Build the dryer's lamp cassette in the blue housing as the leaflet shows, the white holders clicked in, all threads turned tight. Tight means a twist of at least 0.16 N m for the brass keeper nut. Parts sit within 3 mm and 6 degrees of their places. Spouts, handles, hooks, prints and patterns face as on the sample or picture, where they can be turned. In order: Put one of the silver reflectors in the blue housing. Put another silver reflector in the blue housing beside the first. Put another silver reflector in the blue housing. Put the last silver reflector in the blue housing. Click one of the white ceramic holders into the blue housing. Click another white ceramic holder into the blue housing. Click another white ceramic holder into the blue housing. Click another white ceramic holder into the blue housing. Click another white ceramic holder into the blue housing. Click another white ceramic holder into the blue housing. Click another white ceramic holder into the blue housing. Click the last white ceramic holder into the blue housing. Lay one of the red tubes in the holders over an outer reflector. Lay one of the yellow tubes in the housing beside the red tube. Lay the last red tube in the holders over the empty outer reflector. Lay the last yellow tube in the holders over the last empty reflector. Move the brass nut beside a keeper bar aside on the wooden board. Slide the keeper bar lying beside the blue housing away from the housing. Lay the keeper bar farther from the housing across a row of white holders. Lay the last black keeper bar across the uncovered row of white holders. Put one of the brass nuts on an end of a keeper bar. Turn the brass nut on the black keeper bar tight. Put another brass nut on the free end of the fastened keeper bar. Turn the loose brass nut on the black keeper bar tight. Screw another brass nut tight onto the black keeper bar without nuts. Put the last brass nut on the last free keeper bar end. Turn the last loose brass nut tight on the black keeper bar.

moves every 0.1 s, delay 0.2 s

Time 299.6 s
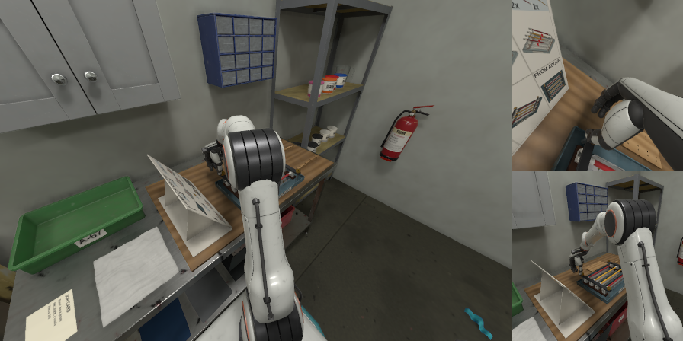C538 R450638432500600498434501575039t524533678i534594678m509594678r486557594l470555584e501543315 E458538

R522500507t492502499
R522500495t493499500
R518500486t493493501
R508501480t497491502
R497500479t500492502
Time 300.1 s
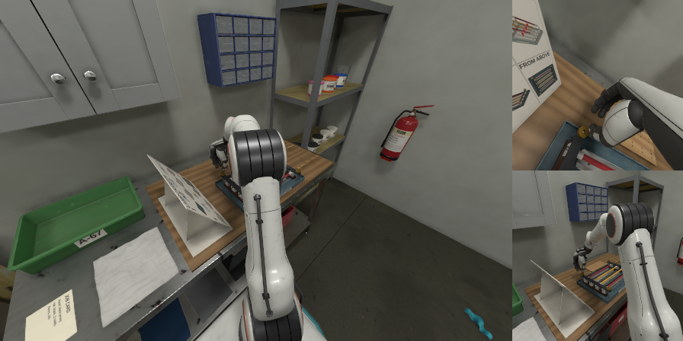C538 R457638435500600499434501575028t519545675i533594678m509594678r486557594l470555584e502544318 E458538

R487500484t502494502
R481500492t503495501
R481500503t504498501
R485500513t504501500
R495500518t503503500
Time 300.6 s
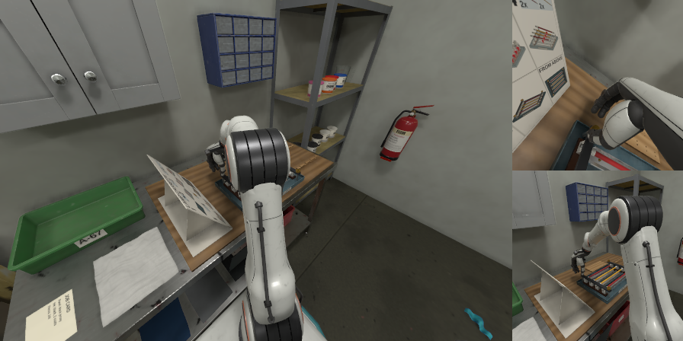C538 R451639429500600499434501575039t519533677i533594678m509594678r486557594l470555584e502542313 E458538

R505501519t501506499
R516501515t497506499
R522500508t492503499
R523500496t493498500
R519501486t493493501
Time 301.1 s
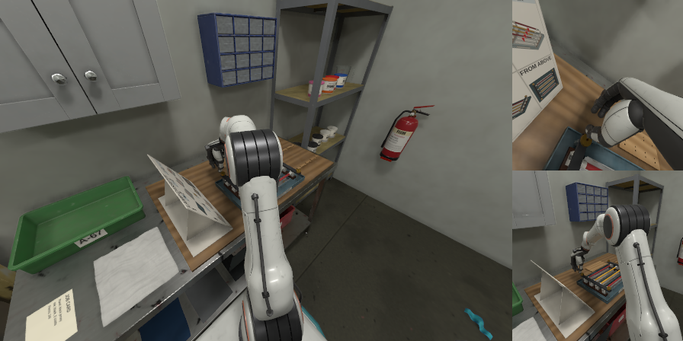C538 R453639437500600498434501575029t526543676i533594678m509594678r486557594l470555584e501545319 E458538

R509501479t497489502
R499500477t499491502
R499500482t502491502
R503501490t503494501
R504501496t503500500
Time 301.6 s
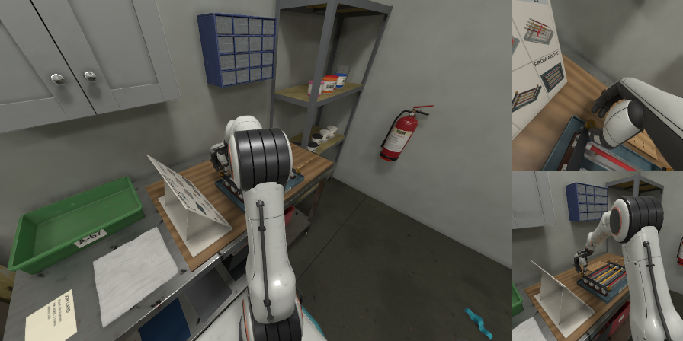C538 R458639429500600499434500575035t517538677i534594678m509594678r486557594l470555584e503542313 E458538

R502501498t502503499
hold
R501499499t501503500
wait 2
Rt500502500i500497500m500498500
R500500499t500506500i500495500m500495500
hold
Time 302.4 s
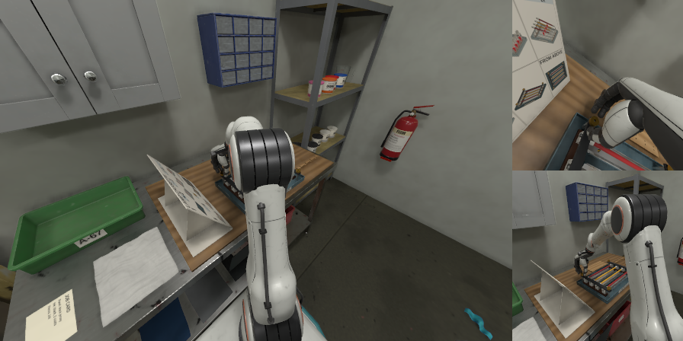C538 R459640427500600499434501575033t521539677i533593678m509594678r486557594l470555584e504541311 E458538

Rt500505500i500495500m500495500
Rt500505500i500495500m500495500
R501499499t500505500i500495500m500495500
Rt500502500i500495500m500499500
Rt500499500i500495500m500501500
